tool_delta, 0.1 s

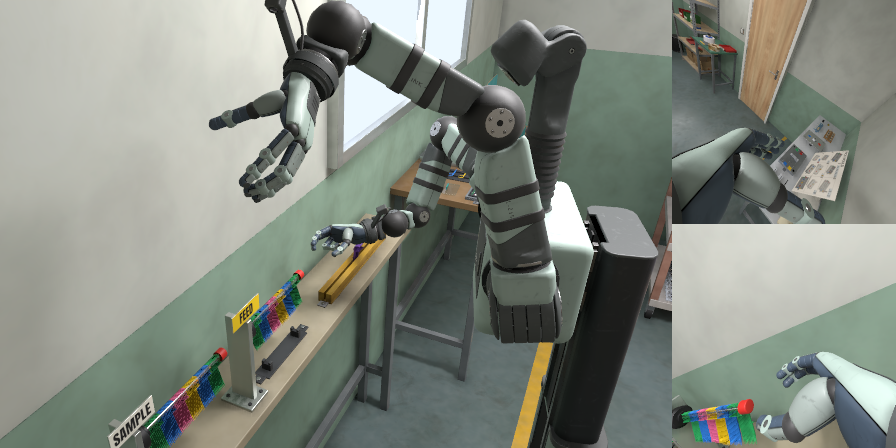R -21 724 1207, -55 22 -81, -83 -4 55, 47, tips 12 9 104, 21 69 105, 5 69 106, -9 34 56. L -108 226 576, -86 43 -28, -45 -36 81, 81, tips 13 10 103, 18 -89 104, 3 -89 105, -11 -90 102. Base. Camera 1774, 0 48 88, 100 -1 0

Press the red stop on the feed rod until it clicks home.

R503497489497495492499t501500501i499499500m500501500r500500499 L500500499
